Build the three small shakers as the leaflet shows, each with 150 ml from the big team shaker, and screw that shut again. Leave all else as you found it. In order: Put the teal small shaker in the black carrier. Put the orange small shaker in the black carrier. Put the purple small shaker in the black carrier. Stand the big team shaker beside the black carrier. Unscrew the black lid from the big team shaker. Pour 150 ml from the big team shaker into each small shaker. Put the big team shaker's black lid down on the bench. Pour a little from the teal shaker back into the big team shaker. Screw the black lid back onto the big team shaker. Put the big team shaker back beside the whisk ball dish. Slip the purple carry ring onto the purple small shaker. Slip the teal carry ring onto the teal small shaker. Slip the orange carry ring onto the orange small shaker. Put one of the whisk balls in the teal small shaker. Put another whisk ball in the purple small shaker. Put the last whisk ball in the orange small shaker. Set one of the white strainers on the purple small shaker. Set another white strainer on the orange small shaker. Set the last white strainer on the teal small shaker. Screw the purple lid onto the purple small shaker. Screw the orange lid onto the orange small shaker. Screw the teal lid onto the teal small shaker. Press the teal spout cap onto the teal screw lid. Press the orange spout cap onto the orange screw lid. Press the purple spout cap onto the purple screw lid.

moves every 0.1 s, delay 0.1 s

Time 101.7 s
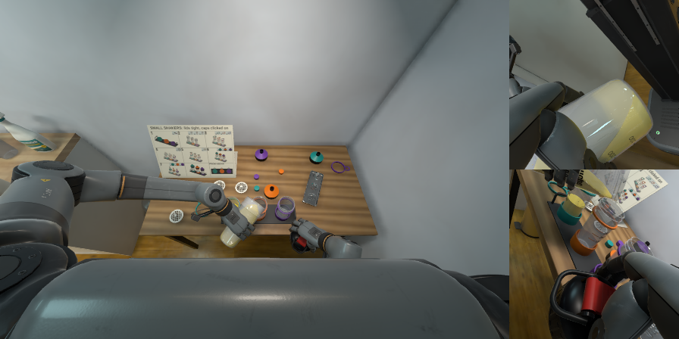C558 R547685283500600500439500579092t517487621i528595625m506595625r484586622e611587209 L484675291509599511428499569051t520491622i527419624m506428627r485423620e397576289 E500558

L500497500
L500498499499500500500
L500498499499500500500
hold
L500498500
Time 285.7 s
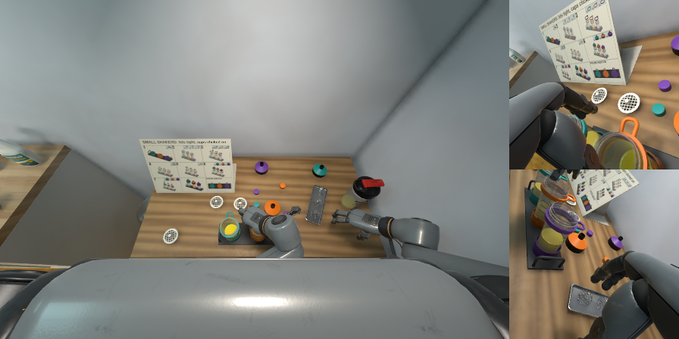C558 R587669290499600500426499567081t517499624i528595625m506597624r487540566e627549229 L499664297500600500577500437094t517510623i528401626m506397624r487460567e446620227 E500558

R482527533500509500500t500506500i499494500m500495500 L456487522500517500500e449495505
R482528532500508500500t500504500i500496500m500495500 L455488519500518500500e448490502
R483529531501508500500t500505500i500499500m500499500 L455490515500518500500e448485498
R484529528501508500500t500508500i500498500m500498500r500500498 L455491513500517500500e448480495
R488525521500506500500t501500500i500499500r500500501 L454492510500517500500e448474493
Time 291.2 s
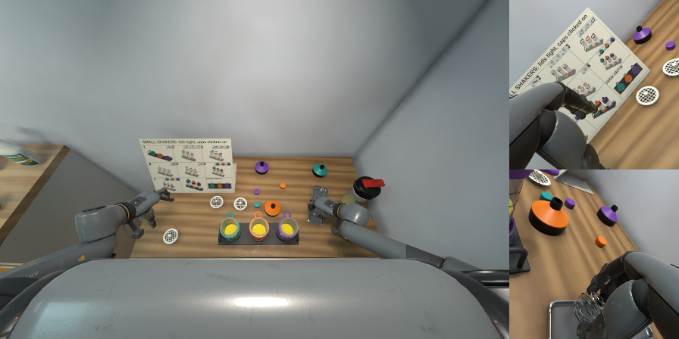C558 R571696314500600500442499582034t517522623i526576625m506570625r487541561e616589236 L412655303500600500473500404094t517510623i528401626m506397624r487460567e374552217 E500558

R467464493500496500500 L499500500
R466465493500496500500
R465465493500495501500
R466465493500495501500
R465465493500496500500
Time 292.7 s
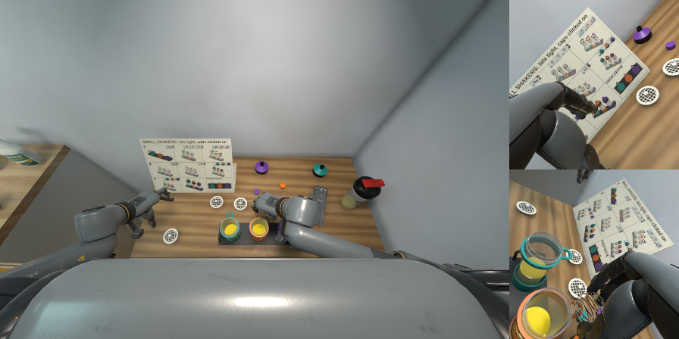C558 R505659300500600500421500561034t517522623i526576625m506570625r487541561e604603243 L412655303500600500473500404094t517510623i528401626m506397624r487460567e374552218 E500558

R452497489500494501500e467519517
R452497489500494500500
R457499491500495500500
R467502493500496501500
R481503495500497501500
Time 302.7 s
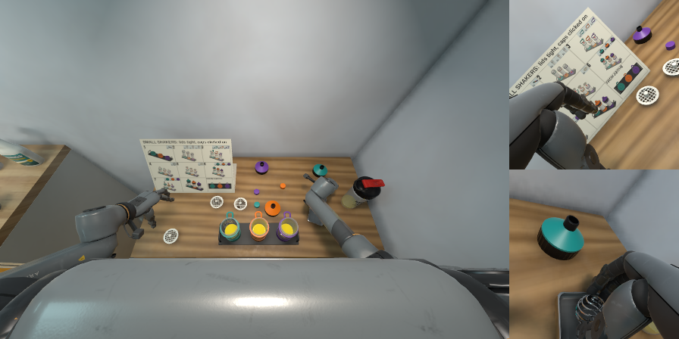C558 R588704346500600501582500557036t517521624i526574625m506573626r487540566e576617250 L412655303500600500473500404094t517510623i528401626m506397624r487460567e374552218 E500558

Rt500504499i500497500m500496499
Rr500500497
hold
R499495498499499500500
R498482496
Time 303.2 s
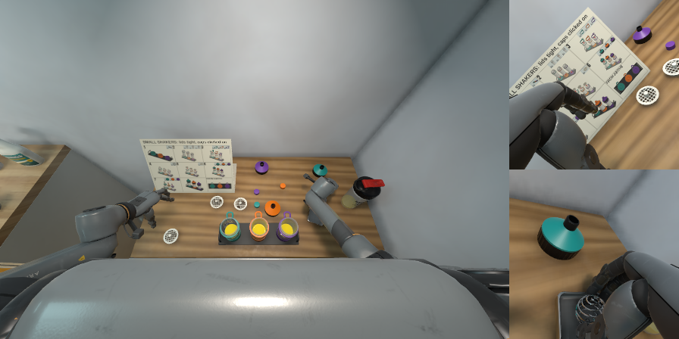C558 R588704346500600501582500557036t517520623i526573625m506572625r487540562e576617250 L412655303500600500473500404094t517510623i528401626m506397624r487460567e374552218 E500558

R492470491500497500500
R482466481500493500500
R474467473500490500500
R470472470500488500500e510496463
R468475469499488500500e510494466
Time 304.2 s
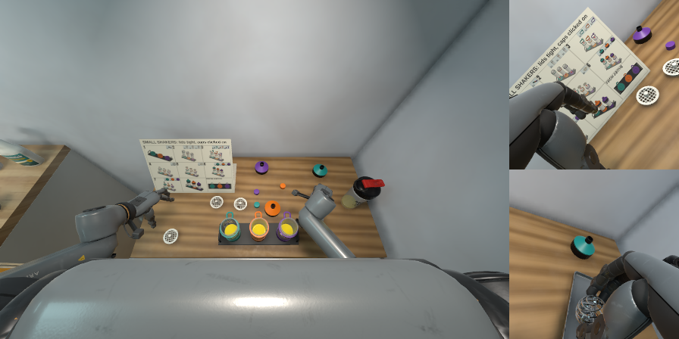C558 R563676321500600501560499580036t517520623i526572625m506572625r487540562e583613218 L412655303500600500473500404094t517510623i528401626m506397624r487460567e374552217 E500558

R467477468500488501500
R467477468500488501500
R467478468499488500500
R467480468499487500500e506488484
R470485471500488500500e507489487
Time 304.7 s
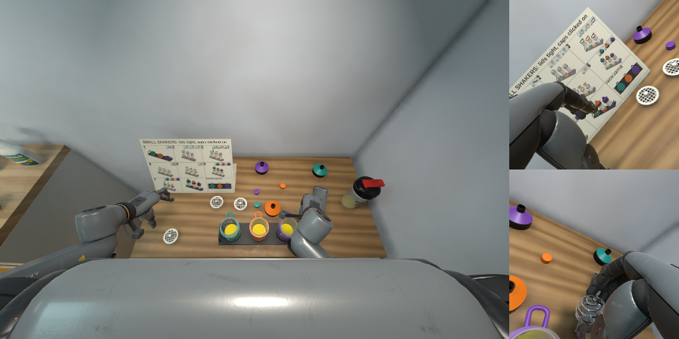C558 R545663303500600500540500592036t517520623i526572625m506572625r487540562e585607205 L412655303500600500473500404094t517510623i528401626m506397624r487460567e374552217 E500558

R476493477500491500500e504492490
R485499485500495501500e501496494
R494500494
hold
R500500501499500500500
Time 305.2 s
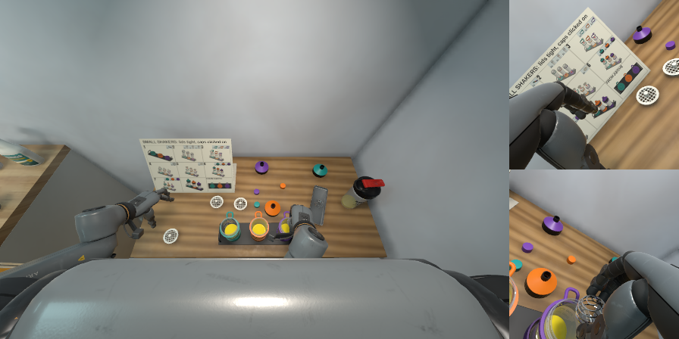C558 R534659293499600501527499596036t517520623i526572625m506572625r487540562e587603200 L412655303500600500473500404094t517510623i528401626m506397624r487460567e374552218 E500558

hold
R500500500
R500505500
R500514500
R500516500
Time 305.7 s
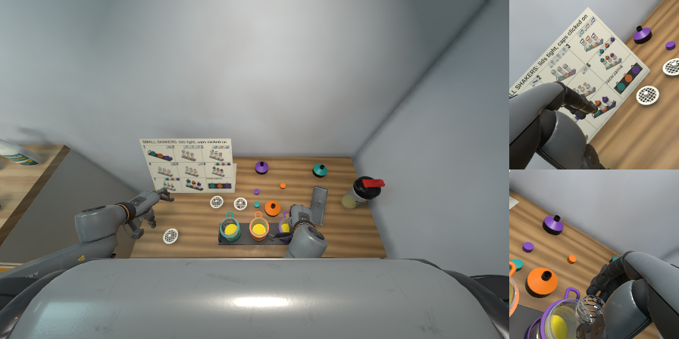C558 R534660293499600500526500596036t517520623i526572625m506572625r487540562e587603200 L412655303500600500473500404094t517510623i528401626m506397624r487460567e374552217 E500558

R500513500
R500508500
hold
hold
hold
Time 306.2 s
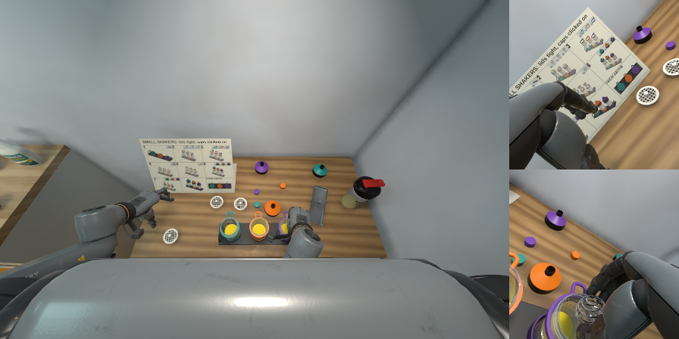C558 R534665293499600500527500596036t517520623i526572625m506572625r487540562e586604201 L412655303500600500473500404094t517510623i528401626m506397624r487460567e374552217 E500558

Rt500502500i500499500m500499500
Rt500501500i500499500m500499500
Rt500499500i500501500m500501500
Rt500498500i500502500m500502500
Rt500498500i500503500m500503500
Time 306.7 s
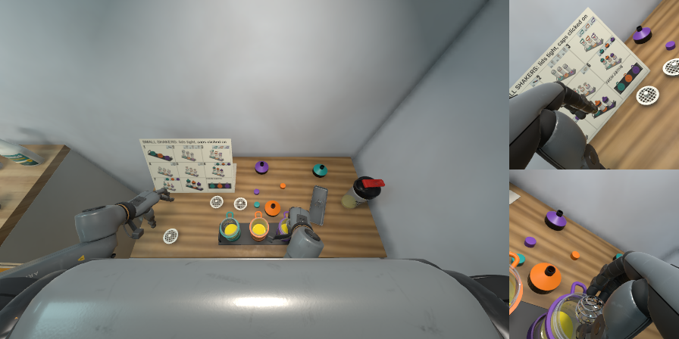C558 R534665293499600500527500596037t517519624i526572625m506573625r487540562e586604201 L412655303500600500473500404094t517510623i528401626m506397624r487460567e374552217 E500558

Rt500497500i500503500m500503500
Rt500493500i501508500m500508500r500500502
Rr500500503
Rr500500504
hold
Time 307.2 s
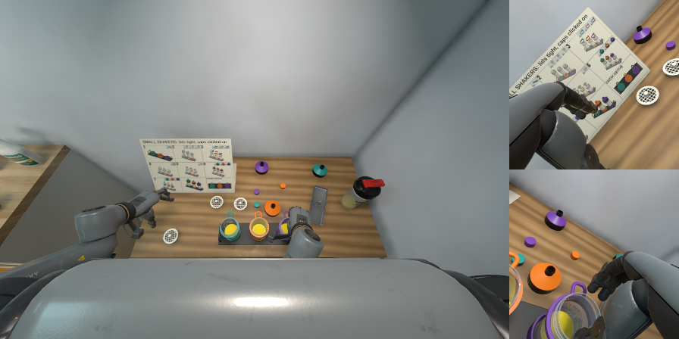C558 R534665293499600500527500596051t517513624i527580625m506581625r487540563e586604201 L412655303500600500473500404094t517510623i528401626m506397624r487460567e374552217 E500558

Rr500500502
hold
hold
hold
hold
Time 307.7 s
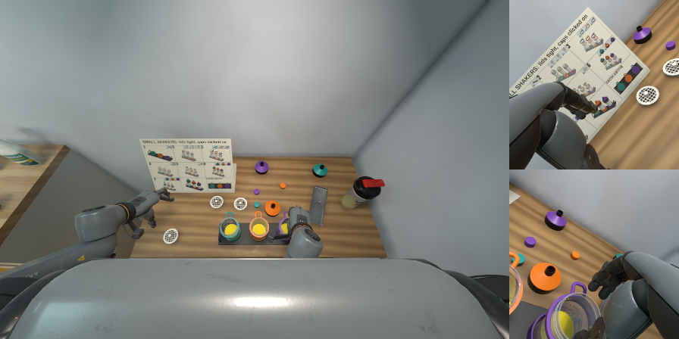C558 R534665293499600500527500596055t516511624i527582625m506582625r487540567e586604201 L412655303500600500473500404094t517510623i528401626m506397624r487460567e374552217 E500558

hold
hold
hold
R500497500
R500492500
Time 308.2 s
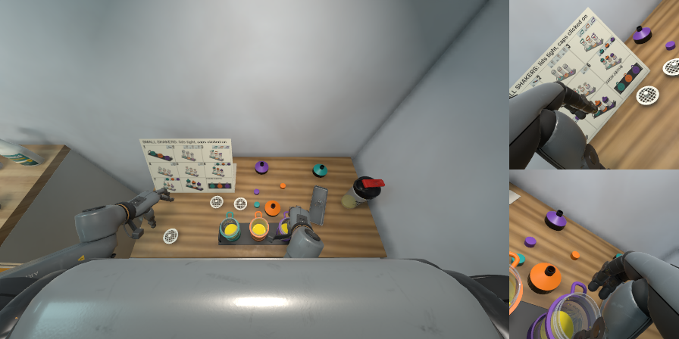C558 R534665293499600500527500596055t516511624i527582625m506582625r487540567e586604201 L412655303500600500473500404094t517510623i528401626m506397624r487460567e374552217 E500558

R500491500
R500495500
hold
hold
R508502506500495500500t500499500i500501500m500501500
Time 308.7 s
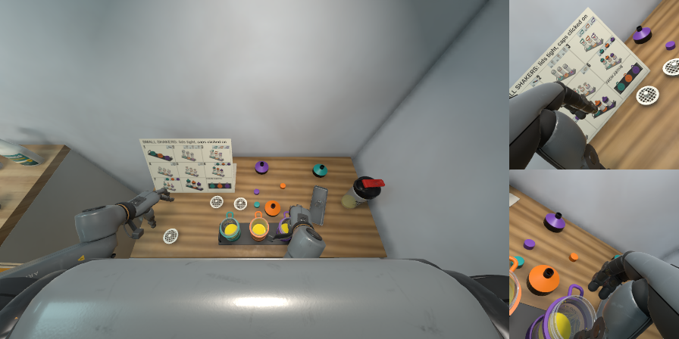C558 R534662293499600500527500596055t516511624i527582625m506582625r487540567e586603200 L412655303500600500473500404094t517510623i528401626m506397624r487460567e374552217 E500558

R517505514500490500500
R525508520500487500500i500501500e531489518
R529510522500485500500e536485522
R531512524501484500500e535483523
R531514524501484500500
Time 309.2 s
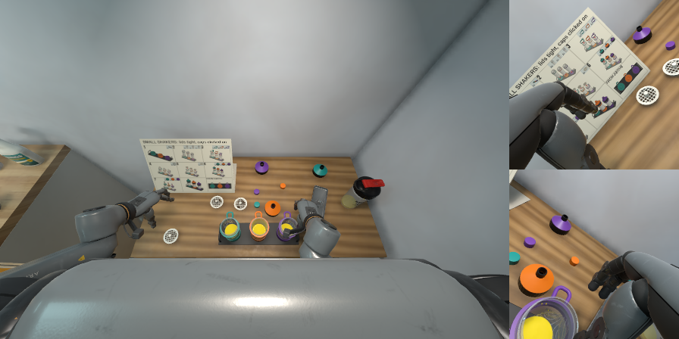C558 R544666300500600500508500600056t516510624i527583625m506583625r487540567e598599208 L412655303500600500473500404094t517510623i528401626m506397624r487460567e374552217 E500558

R529516523500484500500
R529517523500484500500
R530519524500484500500
R530520524500484501500
R530521523500484501500
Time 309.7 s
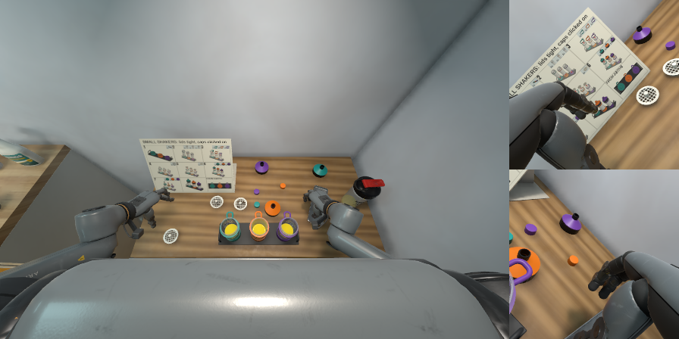C558 R560675313500600500477500597056t516510624i527583625m506583625r487540567e613590223 L412655303500600500473500404094t517510623i528401626m506397624r487460567e374552218 E500558

R529522523500484500500
R529523523500484500500
R528523522500485500500
R522520518500488500500
R515517512500492500500
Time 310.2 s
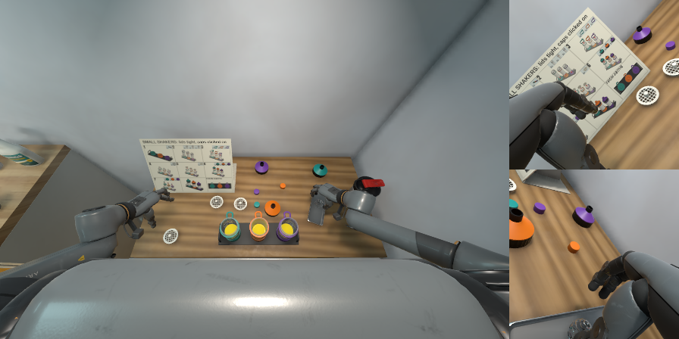C558 R576688326499600500449500586056t516510624i527583625m506583625r487540567e619582245 L412655303500600500473500404094t517510623i528401626m506397624r487460567e374552217 E500558

R507510505
hold
hold
R500500499
R500502500
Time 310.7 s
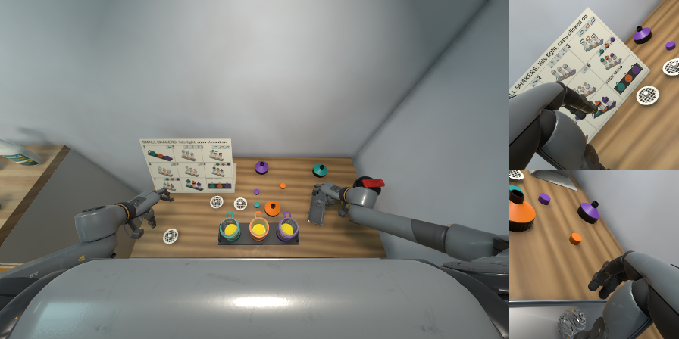C558 R580693329499600500443499582056t516510624i527583625m506583625r487540567e619581253 L412655303500600500473500404094t517510623i528401626m506397624r487460567e374552217 E500558

R501512500
R502522499
R501522499
R501516499
R500511499
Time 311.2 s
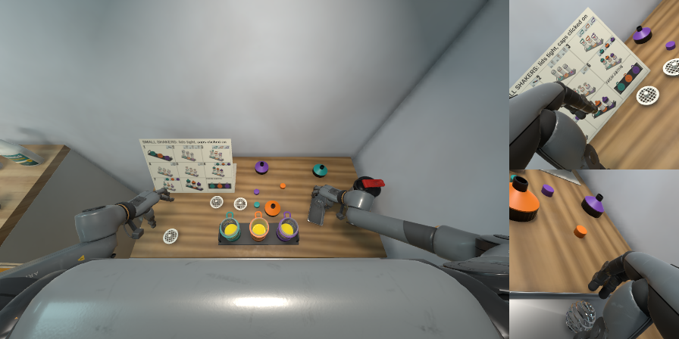C558 R581700329499600500443500582056t516510624i527583625m506583625r487540567e615586254 L412655303500600500473500404094t517510623i528401626m506397624r487460567e374552217 E500558

R500508499
R500507500
R500506500
hold
Ri500501500
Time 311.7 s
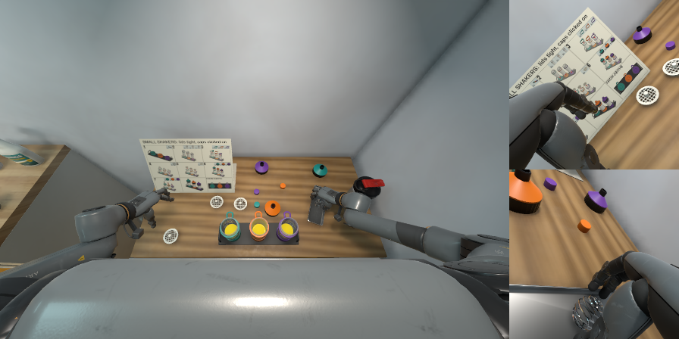C558 R581704329499600500443499582057t516509623i527582625m506583625r487540567e613590255 L412655303500600500473500404094t517510623i528401626m506397624r487460567e374552218 E500558

Rt501501500
Ri500502500
hold
hold
R500501500
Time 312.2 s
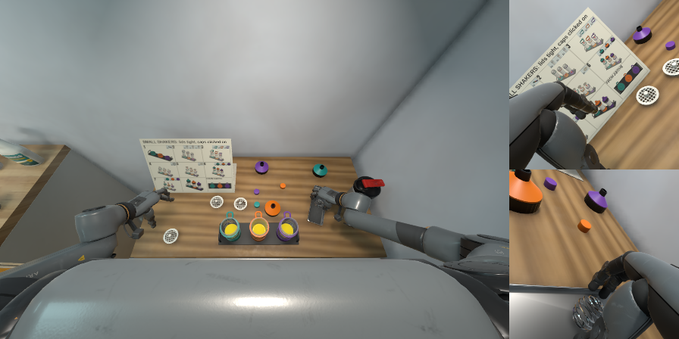C558 R581704329499600500443499582057t516510623i527583624m506583625r487540567e613590255 L412655303500600500473500404094t517510623i528401626m506397624r487460567e374552218 E500558

hold
R500501500
hold
hold
Rt500506500i499494500m500494499
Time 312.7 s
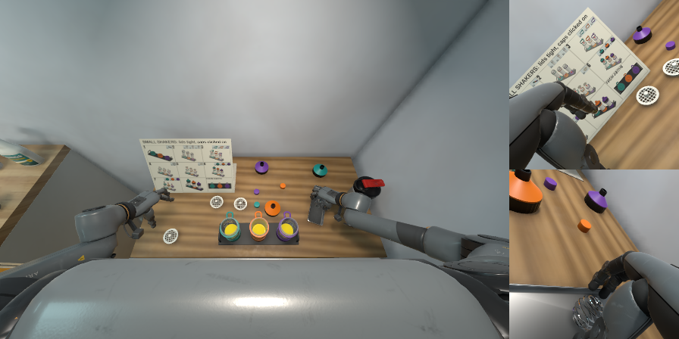C558 R581704329499600500443499582057t517510623i527583625m506583625r487540567e613589255 L412655303500600500473500404094t517510623i528401626m506397624r487460567e374552217 E500558

Rt500512500i499489500m500488500
Rt500512500i499488500m500488500
Rt500511500i499488500m500488500
Rt500506500i499488500m500498500
Rt500501499i500500499m500499499r500500499
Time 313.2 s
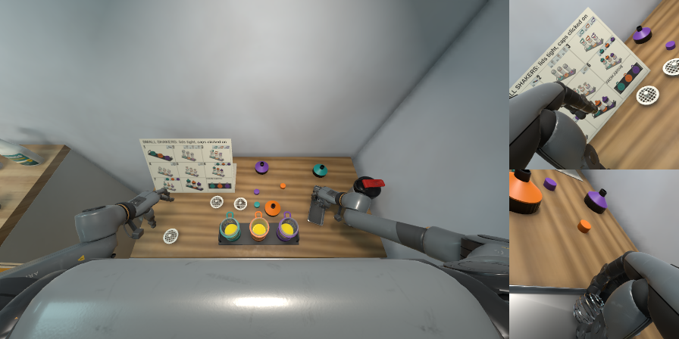C558 R581704329499600500443499582036t517520624i526573625m506571625r487540567e613590254 L412655303500600500473500404094t517510623i528401626m506397624r487460567e374552217 E500558

Ri500502499r500500497
hold
Rt501505500i500498500m500498500r500500497
Ri500497500r500501498
Rr500501498
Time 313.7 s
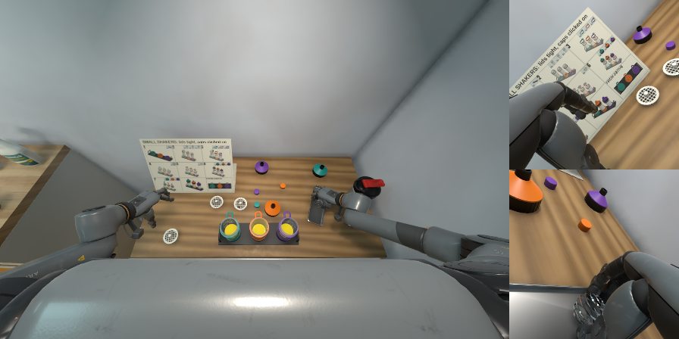C558 R581704329500600500443500582036t517520623i526574624m506571624r487540563e613590254 L412655303500600500473500404094t517510623i528401626m506397624r487460567e374552217 E500558

R498493499
R495480498
R487471494
R475468488500501500500
R467468484
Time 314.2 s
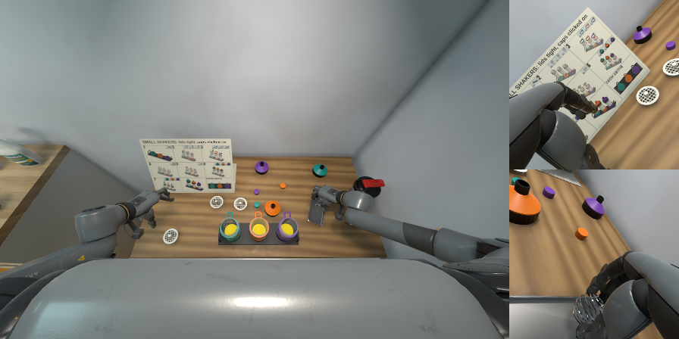C558 R578697327499600500443500582035t517520624i526573625m506571625r487541562e616585251 L412655303500600500473500404094t517510623i528401626m506397624r487460567e374552217 E500558

R464469483500501500500
R463471483500501500500
R463472483500501500500e501499484
R463472483500501500500e500499488
R462471483500501501500e499501489
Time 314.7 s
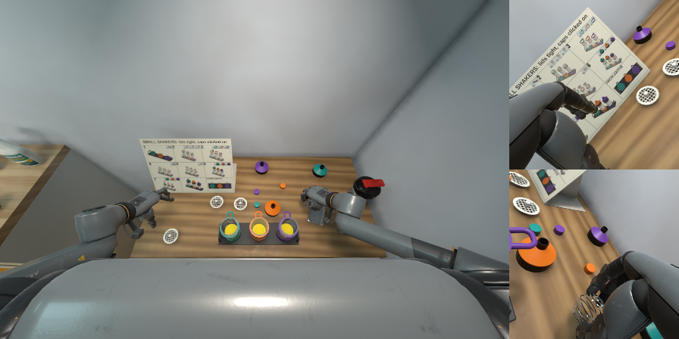C558 R559680318500600500445500583035t517520624i526573625m506571625r487541562e619584239 L412655303500600500473500404094t517510623i528401626m506397624r487460567e374552218 E500558

R462471483500501501500e498504491
R463472482500501500500e496507493
R461475481500501500500e493511494
R459480481500502500500
R457485481
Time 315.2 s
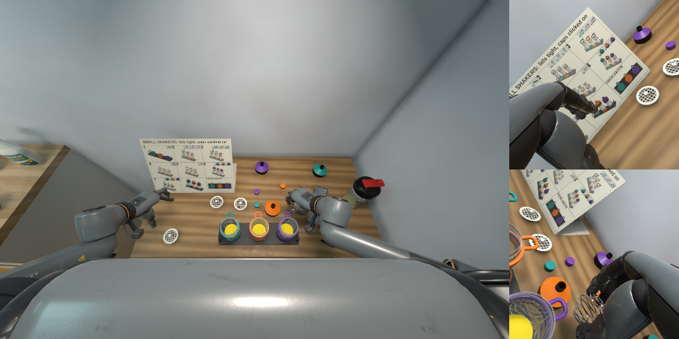C558 R538665308499600500447499585035t517520624i526573625m506571625r487541562e617587234 L412655303500600500473500404094t517510623i528401626m506397624r487460567e374552218 E500558

R455490479500501500500
R454492478500501500500
R454493478499502500500e471529496
R460496481e473524498
R469501486e478518497
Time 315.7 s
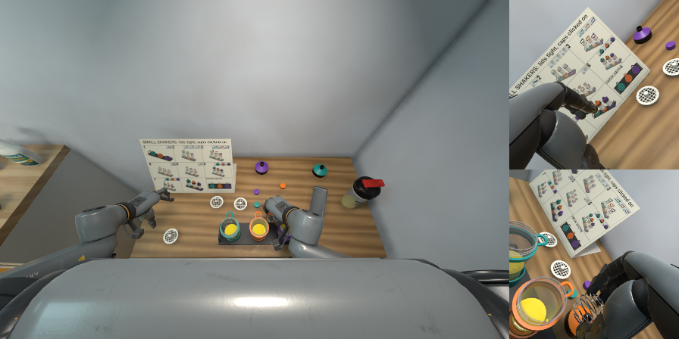C558 R514659297500600500450500586035t517520624i526573625m506571625r487541562e604602231 L412655303500600500473500404094t517510623i528401626m506397624r487460567e374552218 E500558

R481503492500500501500e485511498
R493502497
hold
hold
hold
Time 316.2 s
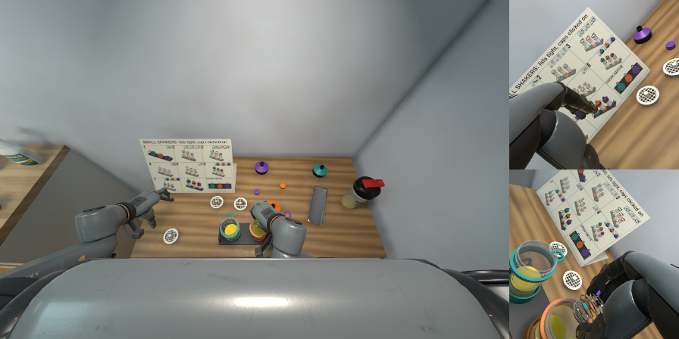C558 R504659293499600500450499587035t517520624i526573625m506571625r487541562e597608230 L412655303500600500473500404094t517510623i528401626m506397624r487460567e374552217 E500558

hold
R498509500
R498518500
R499516499
R500510500
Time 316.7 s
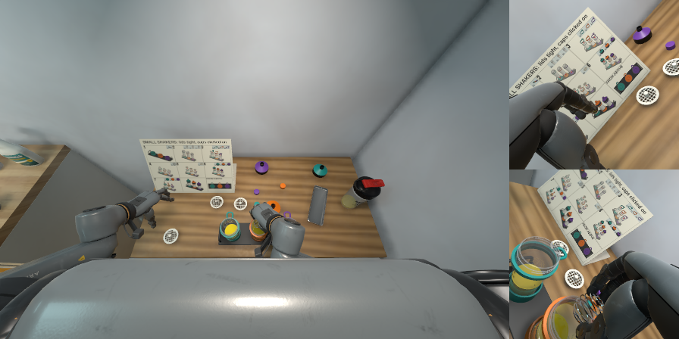C558 R504663293499600500450500587035t517520624i526573625m506571625r487541562e596608230 L412655303500600500473500404094t517510623i528401626m506397624r487460567e374552217 E500558

R500505500
hold
hold
hold
Rt500502500i500499500m500499500
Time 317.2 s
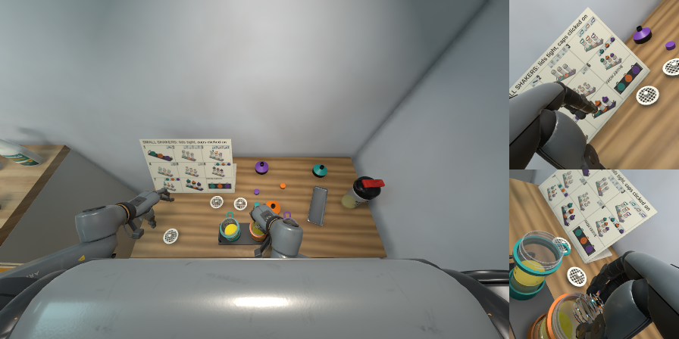C558 R504666293499600500450499587035t517520624i526573625m506571625r487541562e595609229 L412655303500600500473500404094t517510623i528401626m506397624r487460567e374552217 E500558

Rt499500500i500499500m500499500
Rt500499500i500501500m500501500
Rt500498500i500502500m500502500
Rt500498500i500503500m500503500
Rt500496500i500504500m500506500r500500501
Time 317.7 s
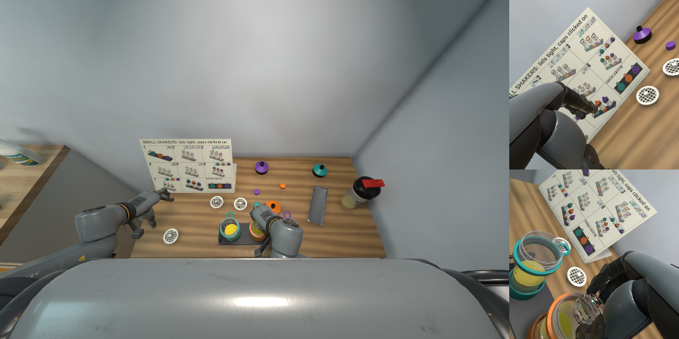C558 R504666293499600500450499587038t517519624i526574625m506572625r487541562e595609229 L412655303500600500473500404094t517510623i528401626m506397624r487460567e374552217 E500558

Rt500493500i501508500m500510500r500499503
Ri501506500r500499504
hold
Rr500500502
hold
